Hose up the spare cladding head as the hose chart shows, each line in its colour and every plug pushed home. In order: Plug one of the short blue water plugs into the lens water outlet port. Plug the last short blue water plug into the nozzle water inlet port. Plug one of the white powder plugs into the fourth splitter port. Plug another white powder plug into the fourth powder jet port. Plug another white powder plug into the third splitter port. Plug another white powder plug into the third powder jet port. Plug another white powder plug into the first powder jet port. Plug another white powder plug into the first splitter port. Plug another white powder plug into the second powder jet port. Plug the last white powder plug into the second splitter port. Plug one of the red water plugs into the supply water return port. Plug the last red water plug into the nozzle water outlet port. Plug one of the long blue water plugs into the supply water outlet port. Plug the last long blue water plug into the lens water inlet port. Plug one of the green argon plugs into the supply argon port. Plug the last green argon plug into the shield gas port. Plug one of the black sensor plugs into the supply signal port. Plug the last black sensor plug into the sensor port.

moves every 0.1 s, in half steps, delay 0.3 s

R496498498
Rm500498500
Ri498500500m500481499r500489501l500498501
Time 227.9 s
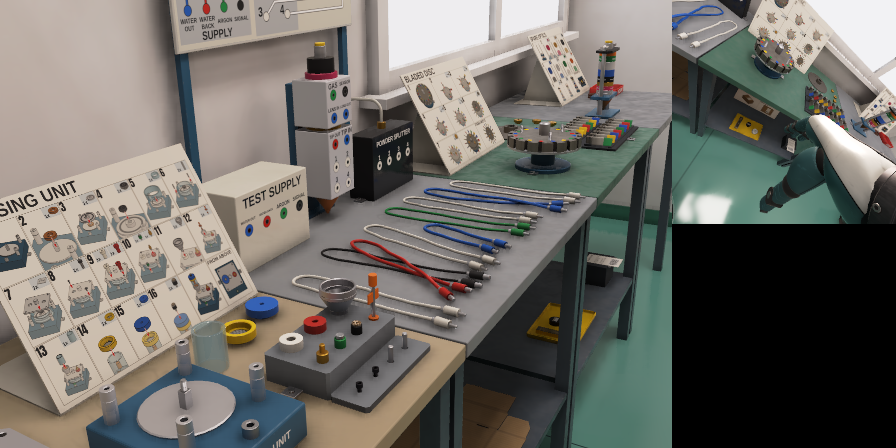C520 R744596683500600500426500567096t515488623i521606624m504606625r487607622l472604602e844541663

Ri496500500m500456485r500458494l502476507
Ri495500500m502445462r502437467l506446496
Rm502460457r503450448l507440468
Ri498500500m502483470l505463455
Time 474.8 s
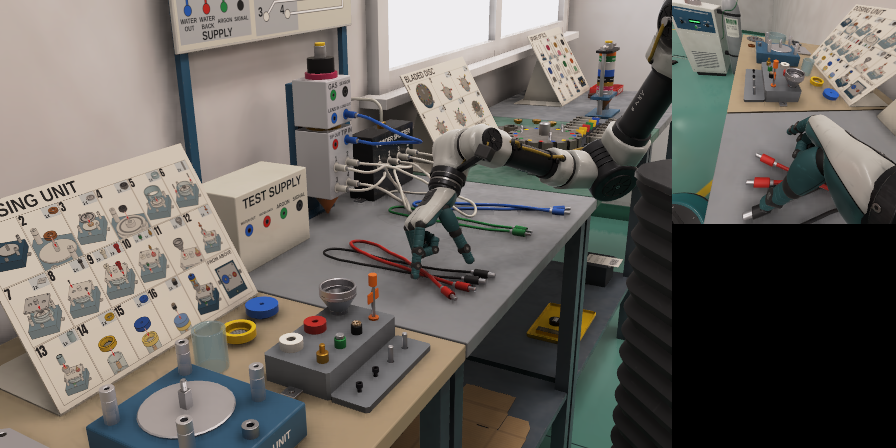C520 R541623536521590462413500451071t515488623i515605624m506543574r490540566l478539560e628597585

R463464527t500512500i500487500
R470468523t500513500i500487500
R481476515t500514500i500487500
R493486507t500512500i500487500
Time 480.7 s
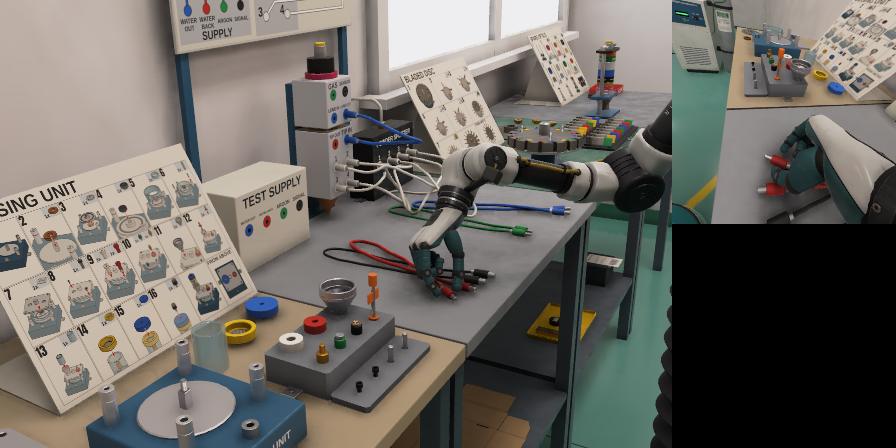C520 R542631531518591463410500456014t515526624i515567625m507543574r490540566l478539560e634597569

hold
hold
hold
hold
Rt499500501
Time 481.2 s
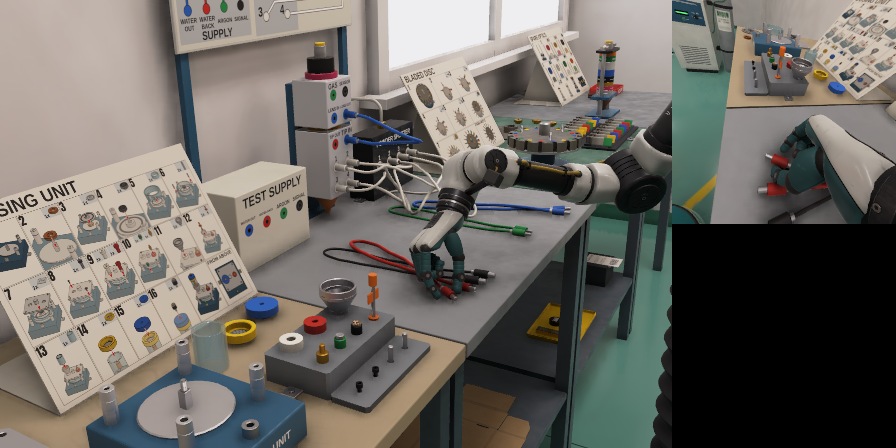C520 R542632531518591463410500456014t516527624i515567625m507543574r490540566l478539560e634598568

hold
R502498499t499499501
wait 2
Rt499506500i500496501
Ri500496500
R502500499t499507499i500495500
Rt499507499i501494500
Rt499506499
Rt499505500i501494500
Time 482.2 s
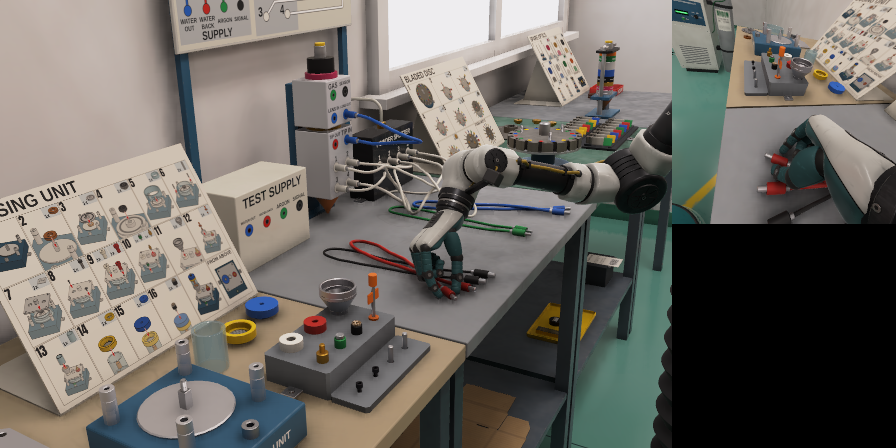C520 R542632531518591464410500456008t516531625i515564625m507543574r490540566l478539560e634598568

Rt500515495i502484494m500500499r500500499l501500499
Rt503530485i506470484m500500497r500500497l501500497
Rt505542475i509460474
Ri509462476m500500497r500500497l501500497
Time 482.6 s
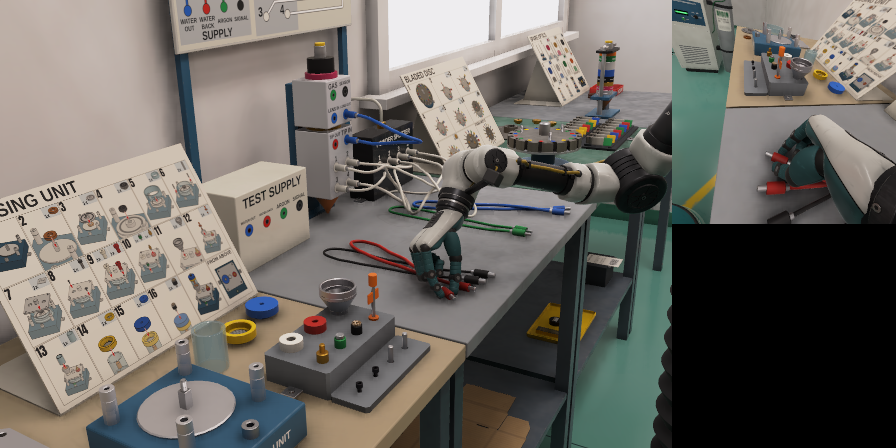C520 R542632531517591463410500456003t516534625i516560626m507543574r490540566l478539560e634598568

Rt504534482i507468482m500500497r500500497l501501497
Rt502526488i505474487m500500497
Rt501520492i504480491m500500497r500500497l500500498
Rt501518493i503481492m500500497l500500498
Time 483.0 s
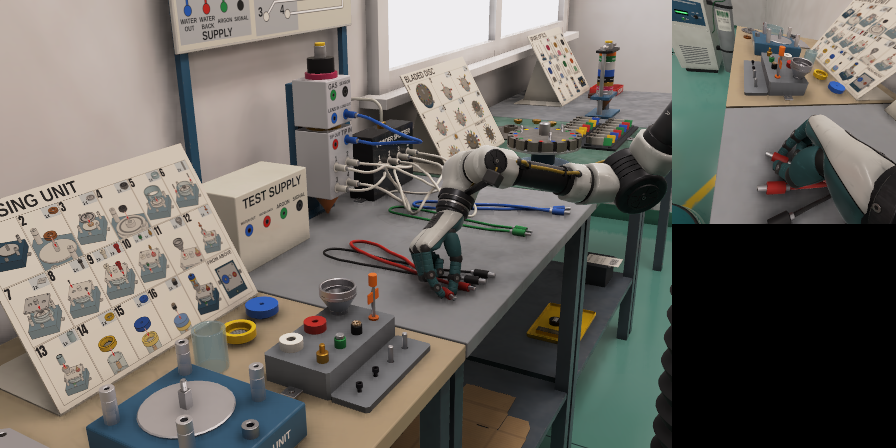C520 R542632531518591463410500456000t516536624i516558625m507544571r490540562l479539556e634598568

Rm500500497r500501497l500500498
Rm500500497l500501498
Rt502519493m500500497
Rm500501498r499501499l500501499
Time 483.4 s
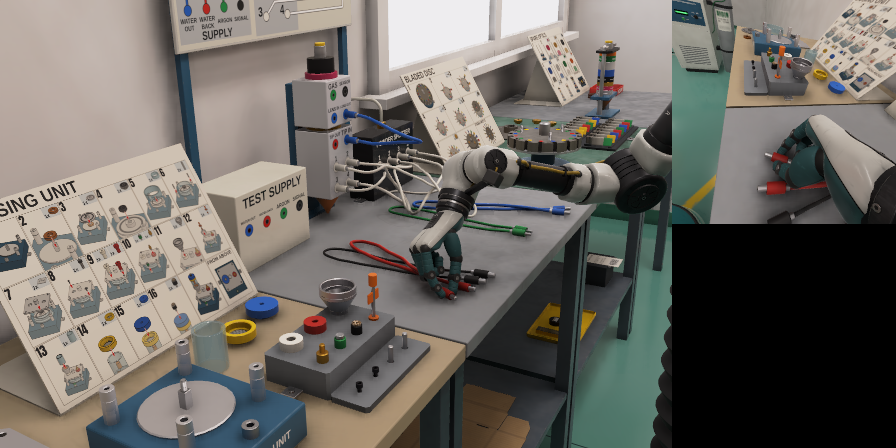C520 R542632531517591463410500456001t516535624i516559625m507544567r490540559l479540553e634598568

Rm500501498l500501499
Rr500501499
Rr500501499
R503494498r500502499l500501500
R506488501
R503478501
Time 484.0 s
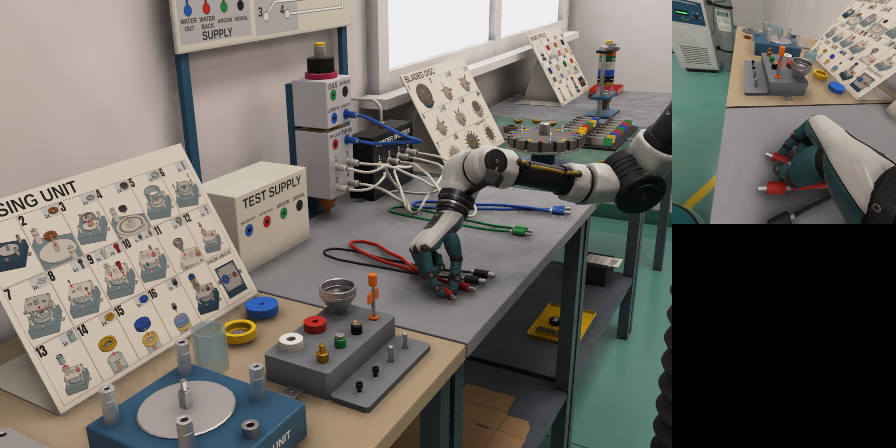C520 R542632531518591463410500456002t516535624i516559625m507545563r490541557l478541551e634598568

R498468497500502500500
R490460492500506500500
R482458488500508500500
R474464483500512500500
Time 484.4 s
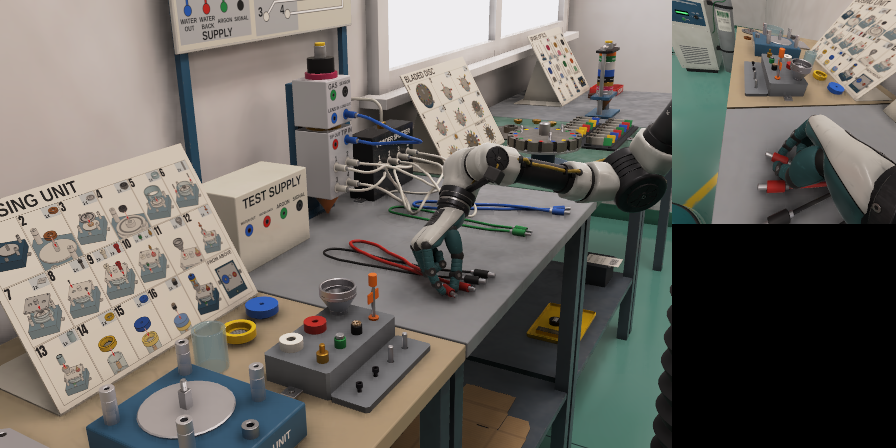C520 R542630531518591464410500456002t516535624i516559625m507545563r490543556l478542551e634597569

R467474479500516500500
R459484475500518500500
R455500472500520500500
R458512473500520500500t503521492i504479491
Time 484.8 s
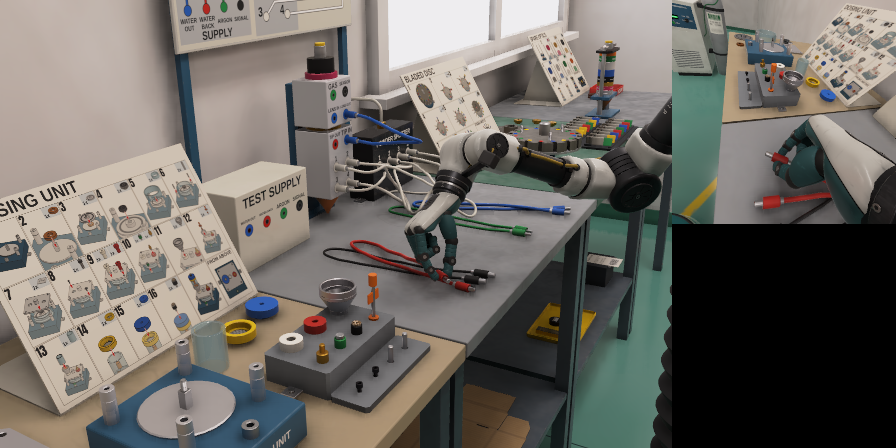C520 R538623529515591462408500462002t516535624i516559625m507545563r490543556l478542551e631597567

R467524479501516502500t503526489i505475488
R476530485501512502500t504530487i506472486
R484532491501508502500t504533484i506468483
R491526494501506502500t504532484i506469483
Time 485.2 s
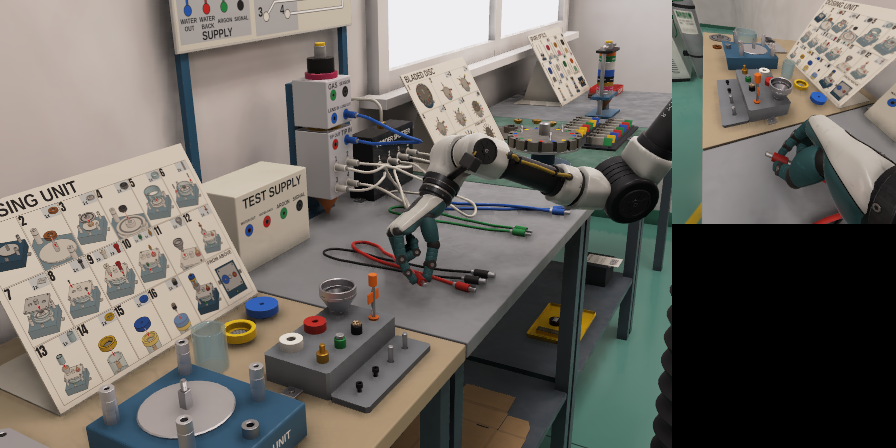C520 R529623524510591460403500475002t516535624i516559625m507545563r490543556l478542551e625598555

R498518497t503528487i505473486
R501510497t502520492i503480491m500501499r500500499l500500499
R503504498t502518493i502481492
Ri503481492
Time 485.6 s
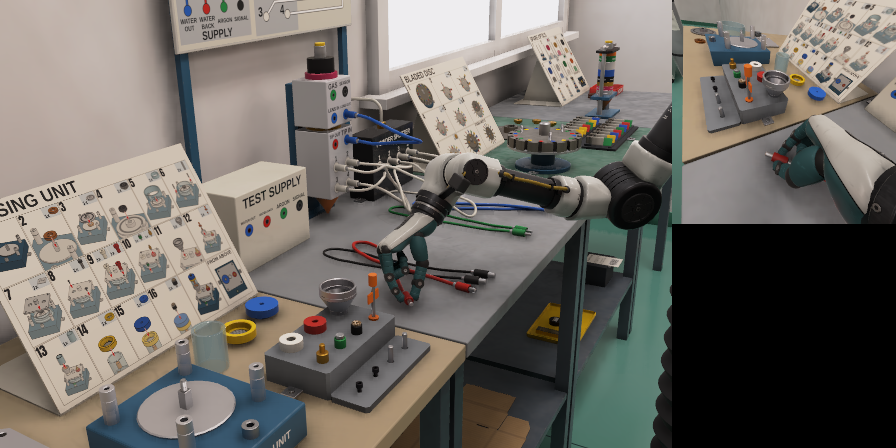C520 R524629522507591460402500482001t516536624i516558625m507545563r490543556l478542551e624599549

Rm500499501l501500500
hold
hold
hold
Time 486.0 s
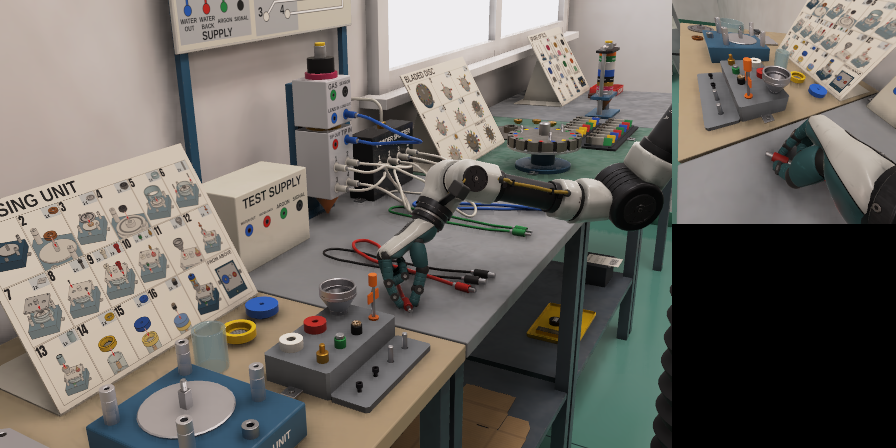C520 R524632521507591460402500482002t516536624i516559625m507546562r490543555l478542550e624599549

R502494499
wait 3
Rt501509497i502490497
Rt499500500i500499500
Rt500498500i500502500
Rt500496500i499504500
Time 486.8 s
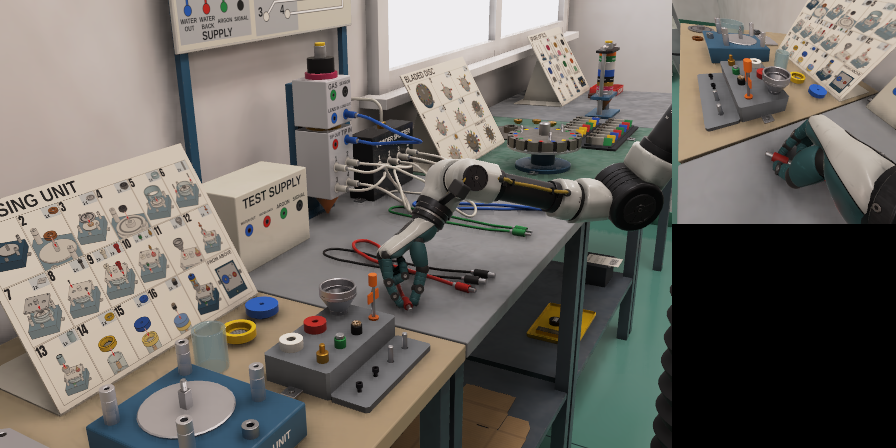C520 R524632521507591460402500482001t516536624i516559625m507545563r490543555l478542550e624599549

Rt500490500i499510500m500500502r500499502l500499501
Rt500489500i500511500m500497504r500499503l500499503
Rt500492500i500507500m500499507r500498507l501498506
Rm499500506r500499505l500499504
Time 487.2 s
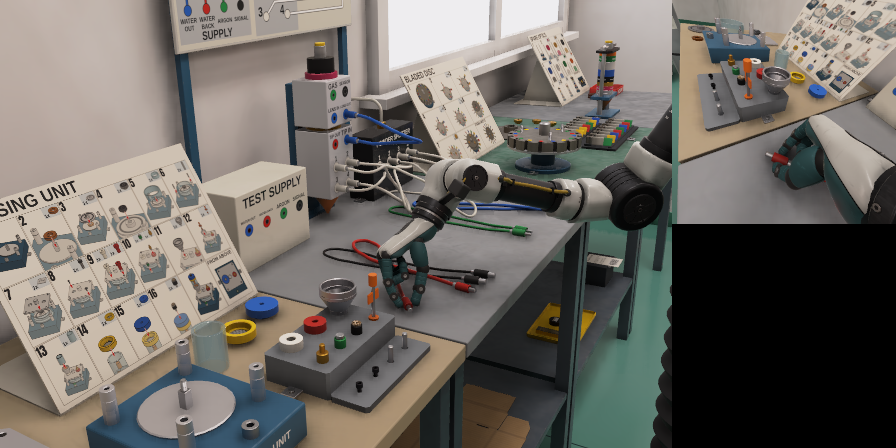C520 R524632521507591460402500482006t516533624i516561625m507545563r490543555l478542550e624599549

Rm499501506l501498504
Rm500500505r500500502l501498503
Rm500500502
Rm500500502r500500502l500500502
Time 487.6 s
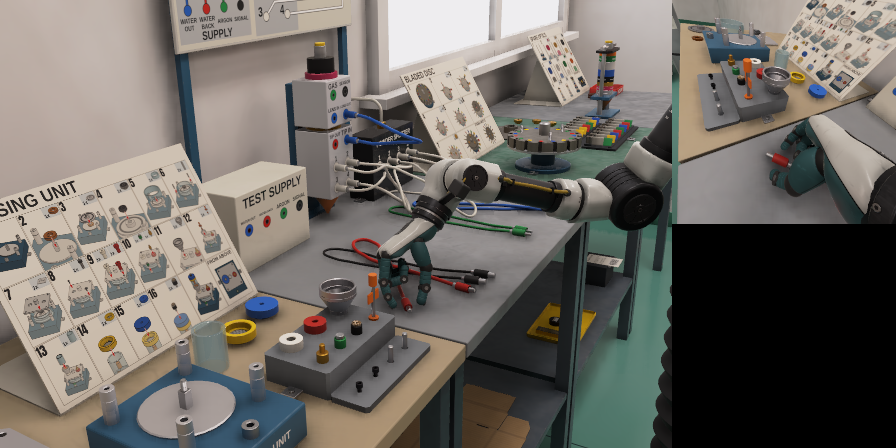C520 R524632521507591460402500482020t516522624i515571625m507543569r490541561l479540555e624599549

Rr500500502
hold
R502492499r500500502
R502482499r500499501l500500501
R502470499
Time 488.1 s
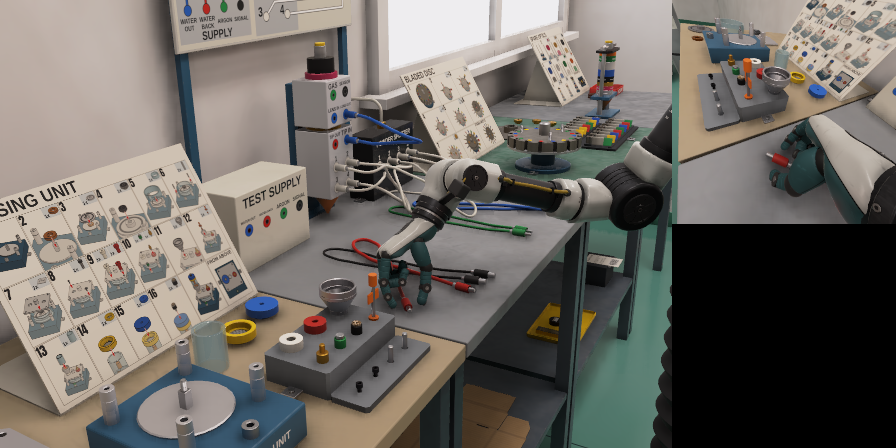C520 R524632521507591460402500482021t516522624i515572625m506543574r490541565l479539559e624599549

R502458499
R503450498
R503444498
R502454499
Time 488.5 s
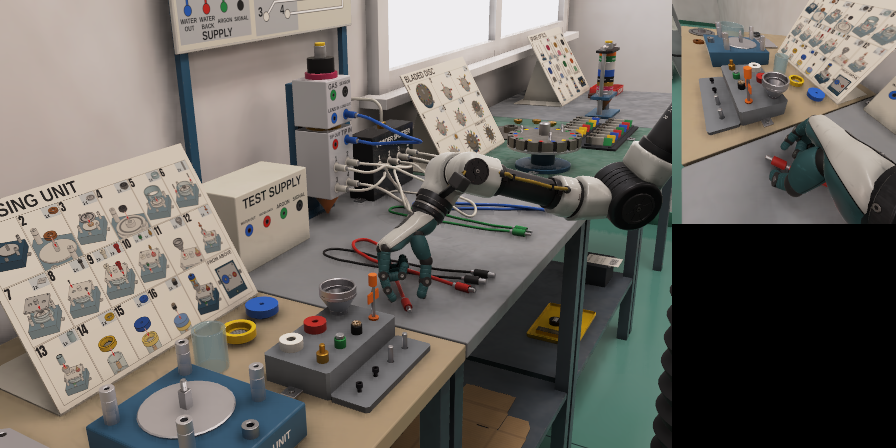C520 R524627521507591460402500483021t516522624i515572625m506543574r490540566l479539560e624599549

R502474499
hold
hold
hold
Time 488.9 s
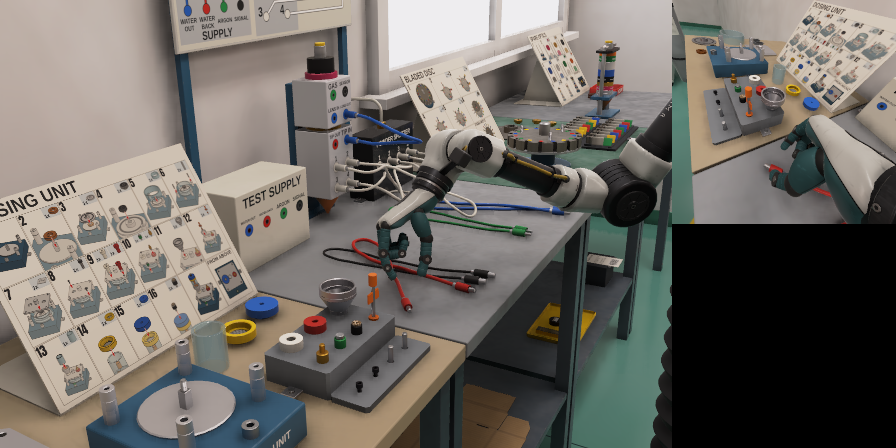C520 R524618521507591460402499483021t516522624i515572625m506543574r490540566l479539560e622597550

Ri500501500
Rt499492502i499510502
Rt499480502i499522501
Rt500472500i500526499
Rt501475497i501523496
Rt500485497
hold
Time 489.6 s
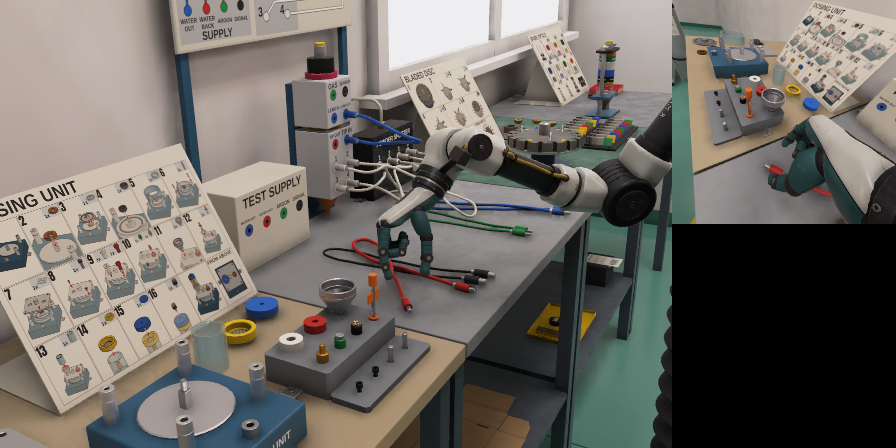C520 R524618521507591460402500482035t515513626i514583627m506543574r490540566l479539560e621597550

hold
hold
hold
hold
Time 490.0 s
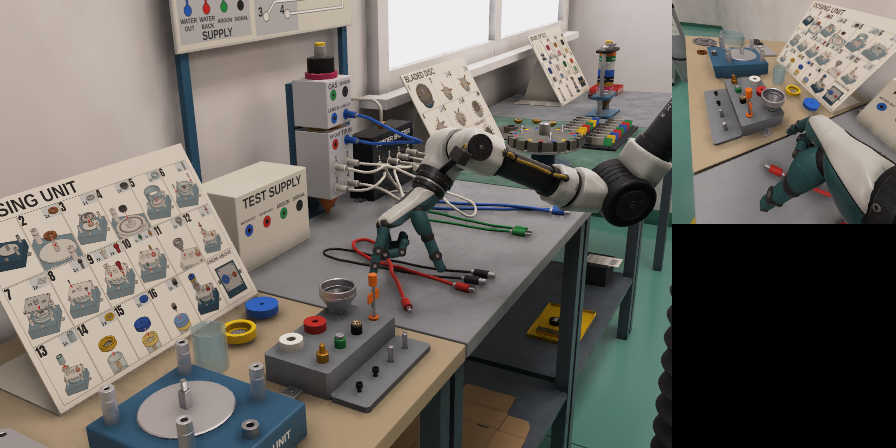C520 R524618521507591460402500482071t515488623i515606624m506543574r490540566l479539560e621597550

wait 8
R499480513500492500500t500515501i499483500
R495468528500484500500t501516501i500481498
R493476536500478500500t500514498i500484494
R493496533500476500500t500509492i501487484
R500524514500484500500t500511484i501489486
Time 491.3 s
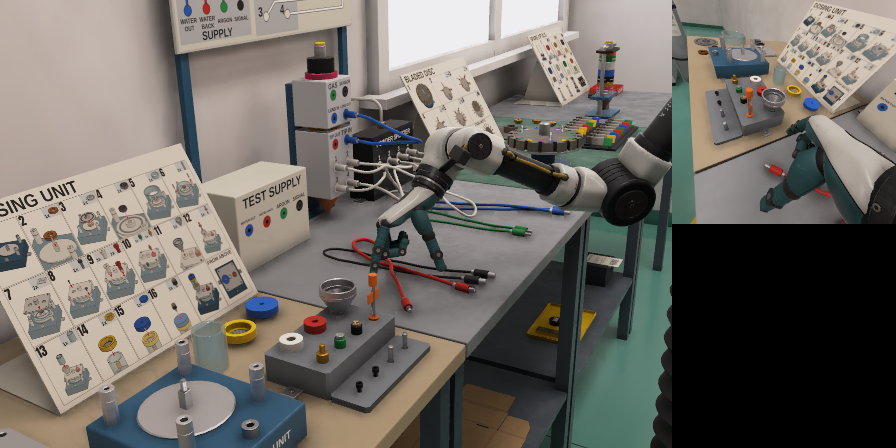C520 R524617522508591460402500480066t515491624i515601624m506543574r490540566l479539560e621597552

R506546491500494500500t500510485i501491491
R508546483t501511490i501491498
R507530488t501511496i500495500
R506512494i500495500
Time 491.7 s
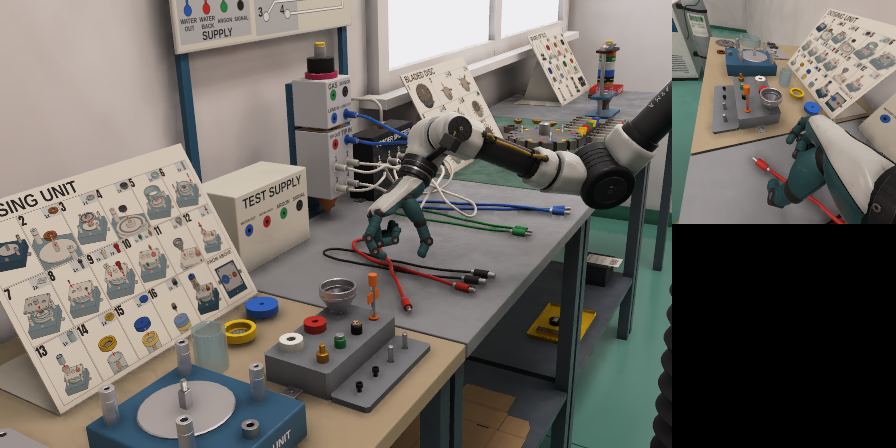C520 R523616529514591462406500466035t516510616i516577610m506543574r490540566l479539560e616592559

Rt500502500i500496500
hold
Rt500501500
R502498499t501503500
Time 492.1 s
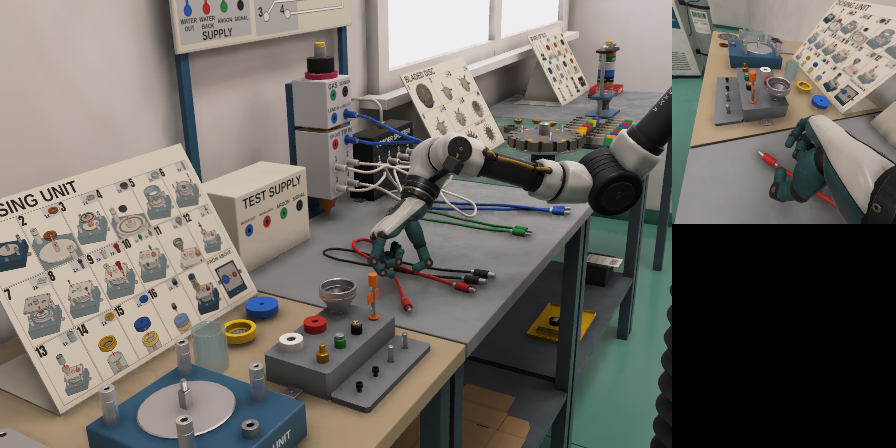C520 R524624526514591462406500465018t517524606i517570608m506543574r490540566l479539560e618594557

R503512493500506500500t501500500i500499500
R503530483500516500500t500502499i500497499m500500499r500500499l500501499
R505538479500522500500t500500499i500500499m500501500r499500500l501500500
R504538481500522500500t500501500i500501500
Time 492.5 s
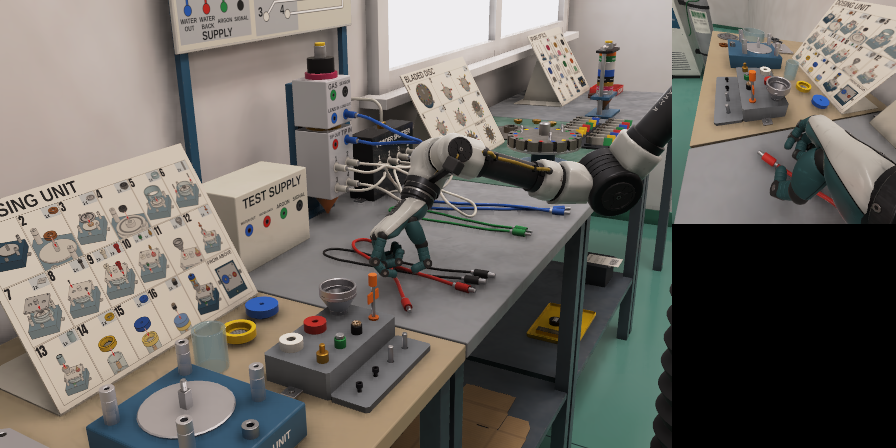C520 R524624526514591462406500465016t517524607i517567608m506543574r490540566l479539560e618594556

R503530483501514502500t500501501r500500501
R504522488501506502500
R504516492t500501500
R503510493
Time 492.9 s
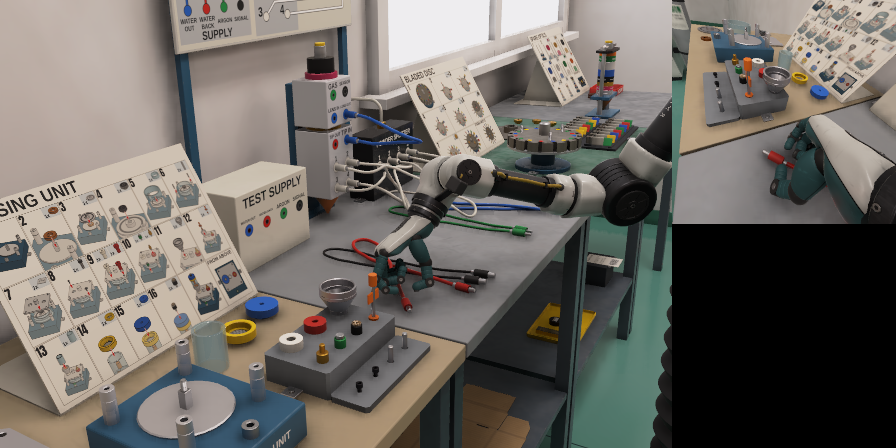C520 R524632523509591460402500479014t517526606i517566607m506544574r490540566l479539560e623598551

R502504496m500499500
R502500496
hold
hold
